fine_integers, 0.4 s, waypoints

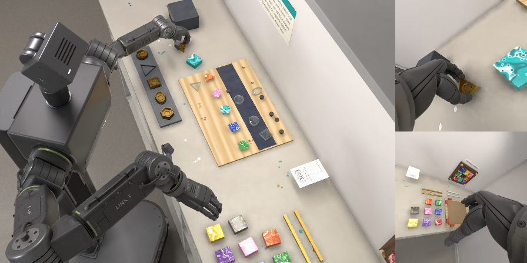R 474 -165 449, 0 0 -100, 100 0 0, 81, tips 13 -10 103, 18 89 104, 3 90 105, -11 90 102, -24 88 86. L 175 715 18, 0 0 -100, -45 -89 0, 37, tips 13 -14 105, 20 -64 106, 5 -63 105, -8 -34 53, -18 -33 48. Base. Camera 598 -602 1531, -14 51 -85, 97 24 -2
47359,-16462,44930,-22225,-22194,36,8060,1255,-1035,10329,1774,8899,10427,331,8962,10528,-1054,8990,10218,-2366,8784,8576,17540,71510,1755,-30544,7276,19,3661,1289,-1420,10452,2000,-6418,10550,472,-6265,10531,-785,-3399,5294,-1750,-3320,4789,0,0,0

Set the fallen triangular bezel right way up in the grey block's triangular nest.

47344,-16543,44924,-22231,-22197,16,8060,1252,-1034,10329,1776,8898,10428,330,8961,10528,-1056,8989,10218,-2367,8783,8577,16712,70236,5869,-30585,7291,-91,2161,1273,-2409,10356,1899,-5822,10441,480,-5770,10435,-851,-3390,4965,-1765,-3323,4523,-30,38,3
